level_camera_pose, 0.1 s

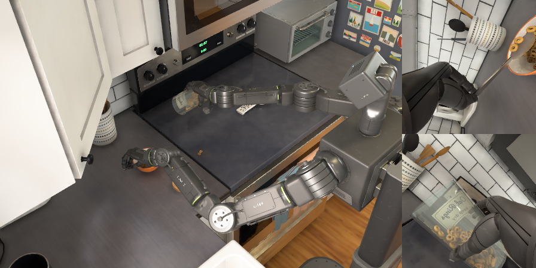R -82 1106 1412, -38 82 42, -59 -57 57, 76, tips 13 -6 104, 17 84 105, 3 82 107, -11 83 103, -23 89 85. L -318 1170 1099, -60 79 -8, 60 38 -70, 0, tips 13 -32 104, 18 -43 106, 3 -43 104, -11 -40 101, -23 -40 92. Camera 1293, -3 68 73, 100 4 0
R479776603462582542441443557076t500500500i500500500m500500500r500500500l500500500 L420793525440579492560538430000t500500500i500500500m500500500r500500500l500500500

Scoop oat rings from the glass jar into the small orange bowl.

R479778602454582533447445564061t502550496i500474502m501476496r500498500 L420790526447585502563541435000t502475488i497520490m500502499r502504498
